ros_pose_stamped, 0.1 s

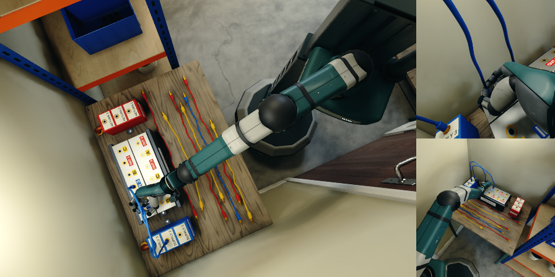R 770 -426 135, 93 9 -36, 9 -100 -2, 0, tips 18 39 104, 19 54 107, 6 44 65. Base. Camera 522 -269 1032, -11 -6 -99, -42 91 -1
pose: {position: {x: 0.7699, y: -0.4261, z: 0.1349}, orientation: {x: -0.824, y: -0.031, z: -0.565, w: 0.034}}
gripper: {position: 0.0000}
thumb: {thumb_x: 0.0184, thumb_y: 0.0387, thumb_z: 0.1043}
index: {index_x: 0.0192, index_y: 0.0537, index_z: 0.1066}
middle: {middle_x: 0.0064, middle_y: 0.0435, middle_z: 0.0649}
base: {forward: 0.0000, left: 0.0000, turn_left: 0.000}

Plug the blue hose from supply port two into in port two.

pose: {position: {x: 0.7694, y: -0.4262, z: 0.1349}, orientation: {x: -0.824, y: -0.032, z: -0.565, w: 0.035}}
gripper: {position: 0.0006}
thumb: {thumb_x: 0.0194, thumb_y: 0.0517, thumb_z: 0.0974}
index: {index_x: 0.0212, index_y: 0.0417, index_z: 0.0986}
middle: {middle_x: 0.0064, middle_y: 0.0435, middle_z: 0.0659}
